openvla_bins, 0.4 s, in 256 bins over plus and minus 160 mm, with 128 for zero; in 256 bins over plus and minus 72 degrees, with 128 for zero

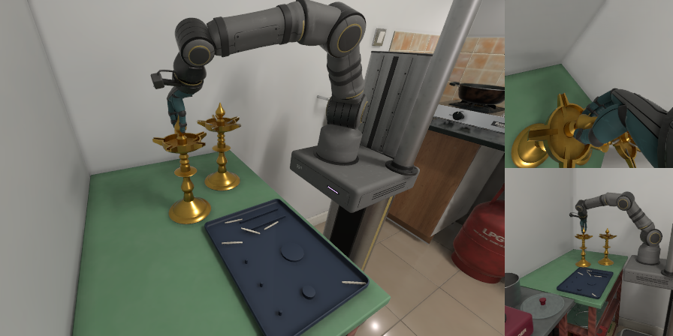R -185 -107 584, -3 88 47, -58 -40 71, 24, tips 13 20 104, 18 57 106, 4 57 105. Base. Camera 467, 4 -88 -48

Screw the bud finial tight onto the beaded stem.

128 128 128 128 126 127 70 129 123 129 128 131 129 128 130 129 128 128 128
